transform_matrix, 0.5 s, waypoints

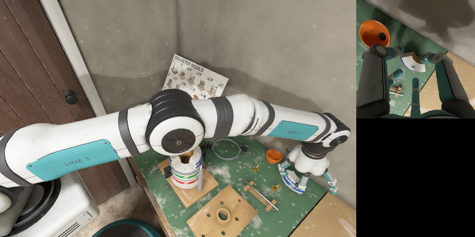R 725 -423 69, 18 -6 -98, -59 -81 -6, 112, tips 0 -53 146, 27 -9 147, 58 80 142, -24 33 147, -39 -13 147. Base. Camera 207 -376 645, 50 56 -66, 71 -70 -6
matrix: 0.790 -0.587 0.177 0.725 -0.587 -0.808 -0.059 -0.423 0.178 -0.057 -0.982 0.069; gripper: 0.112; thumb: 0.000 -0.053 0.146; index: 0.027 -0.009 0.147; middle: 0.058 0.080 0.142; ring: -0.024 0.033 0.147; little: -0.039 -0.013 0.147
base: 0.000 0.000 0.000

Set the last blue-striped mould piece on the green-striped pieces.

matrix: 0.790 -0.587 0.177 0.724 -0.587 -0.807 -0.059 -0.423 0.177 -0.057 -0.983 0.024; gripper: 0.115; thumb: 0.000 -0.053 0.147; middle: 0.060 0.082 0.140
